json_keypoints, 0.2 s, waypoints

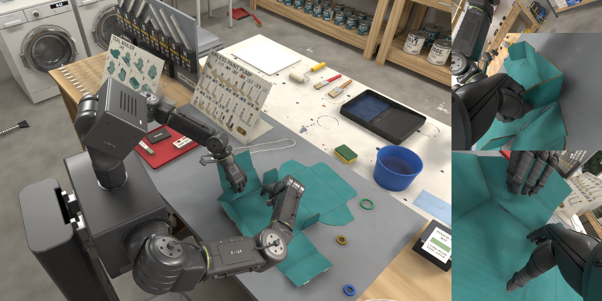R 568 37 20, 0 -2 -100, 8 100 -2, 81, tips 13 -11 103, 18 88 105, 3 90 105, -10 90 102, -24 88 86. L 470 122 67, 16 0 -99, -5 100 -1, 0, tips 13 -35 103, 18 -44 105, 4 -45 104, -9 -37 100, -23 -41 92. Base. Camera 9 -597 1089, 36 62 -69, 86 -51 0
{"right": {"points": [567.9, 39.5, 139.8, 563.5, -12.9, 20.7, 571.9, 87.4, 18.9], "thumb": [12.6, -10.7, 103.2], "index": [17.8, 88.2, 104.5], "middle": [3.1, 89.8, 105.3], "ring": [-10.5, 90.0, 102.4], "little": [-23.9, 88.2, 85.6]}, "left": {"points": [450.4, 122.2, 185.8, 469.1, 131.7, 67.2, 470.1, 111.7, 67.4], "thumb": [13.1, -34.7, 103.5], "index": [18.1, -43.8, 105.3], "middle": [4.0, -44.8, 104.4], "ring": [-9.3, -37.5, 99.6], "little": [-23.2, -41.2, 91.8]}, "base": [0.0, 0.0, 0.000]}

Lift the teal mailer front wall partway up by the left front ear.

{"right": {"points": [568.8, 39.5, 169.8, 564.8, -7.3, 50.7, 572.3, 81.9, 49.0], "thumb": [12.6, 0.3, 104.2], "index": [17.8, 77.2, 105.5], "middle": [3.1, 78.8, 105.3], "ring": [-10.5, 79.0, 102.4], "little": [-22.9, 80.2, 89.6]}, "left": {"points": [451.3, 122.0, 184.8, 468.9, 132.3, 66.1, 469.9, 111.5, 66.3], "thumb": [14.1, -34.7, 103.5], "index": [18.1, -42.8, 105.3], "middle": [4.0, -43.8, 104.4], "ring": [-9.3, -37.4, 100.6], "little": [-23.3, -42.2, 91.8]}, "base": [-0.2, -0.1, 0.000]}
